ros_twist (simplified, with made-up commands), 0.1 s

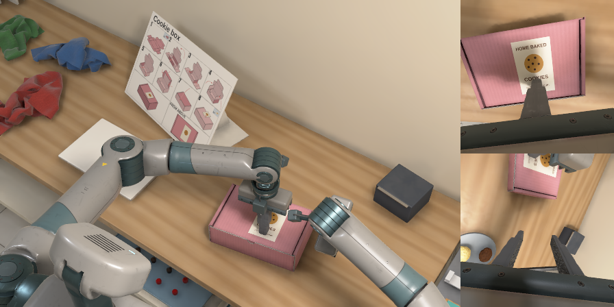R 629 -242 201, 49 3 -87, 87 5 49, 61. L 639 -41 85, 0 0 -100, 5 -100 0, 0. Base. Camera -335 -474 1581, 58 32 -75, 46 -89 -2

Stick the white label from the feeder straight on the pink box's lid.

right_twist: {linear: {x: 0.000, y: 0.000, z: 0.000}, angular: {x: 0.00, y: 0.00, z: 0.00}}
right_gripper: {position: 0.061}
left_twist: {linear: {x: 0.004, y: 0.004, z: 0.106}, angular: {x: 0.00, y: 0.00, z: 0.00}}
left_gripper: {position: 0.000}
cmd_vel: {linear: {x: 0.000, y: 0.000}, angular: {z: 0.00}}
